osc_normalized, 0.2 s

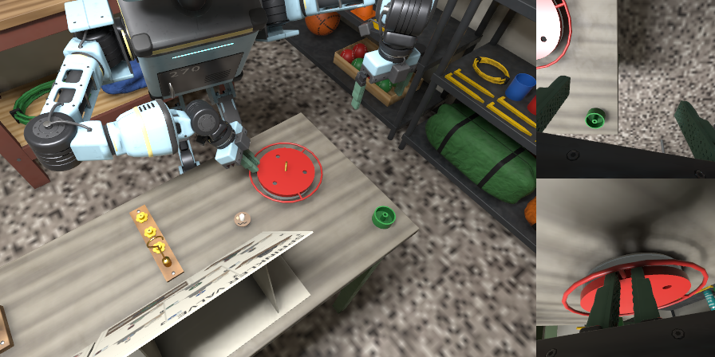R 459 32 41, 28 50 -82, -86 50 2, 14. L 519 328 241, 0 0 -100, 0 100 0, 110. Base. Camera 1002 -168 833, -51 23 -83, 39 92 1

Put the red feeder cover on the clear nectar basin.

[-0.002, -0.001, 0.008, 0.000, 0.000, 0.000, 0.66, 0.000, 0.000, 0.000, 0.000, 0.000, 0.000, -1.00, 0.000, 0.000, 0.000]
